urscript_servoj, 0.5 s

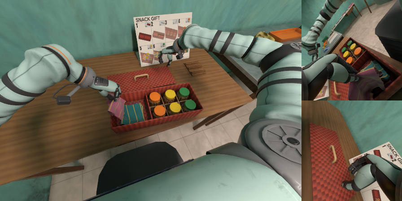R joints 73 74 -67 97 102 -55 20, 570 -257 153, 0 0 -100, 82 57 -1, 30, tips 13 18 105, 18 61 106, 3 60 106. L joints 64 48 -42 122 117 -89 12, 377 40 192, 0 0 -100, 7 100 0, 0, tips 13 -31 106, 19 -41 105, 4 -40 106. Torso joints 234. Base. Head -17 52. Camera 134 -23 542, 48 -18 -86, -29 -96 4
servoj([1.2812, 1.2968, -1.1635, 1.6901, 1.7819, -0.9526, 0.3405]) # right
rq_move(159) # right
set_thumb([0.013, 0.018, 0.105]) # right
set_index([0.018, 0.061, 0.106]) # right
set_middle([0.003, 0.060, 0.106]) # right
servoj([1.1253, 0.8303, -0.7398, 2.1207, 2.0380, -1.5614, 0.2051]) # left
rq_move(255) # left
set_thumb([0.013, -0.031, 0.106]) # left
set_index([0.019, -0.041, 0.105]) # left
set_middle([0.004, -0.040, 0.106]) # left
set_torso([0.234])
set_base([0.000, 0.000, 0.0000])
set_head([-0.2998, 0.9016])

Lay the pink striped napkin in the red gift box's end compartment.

set_thumb([0.013, 0.017, 0.105]) # right
set_middle([0.003, 0.061, 0.106]) # right
servoj([1.0818, 0.8611, -0.7184, 2.1302, 2.0470, -1.5643, 0.1665]) # left
set_thumb([0.014, -0.051, 0.099]) # left
set_index([0.016, -0.030, 0.101]) # left
set_middle([0.004, -0.035, 0.103]) # left
set_base([0.000, 0.000, 0.0001])
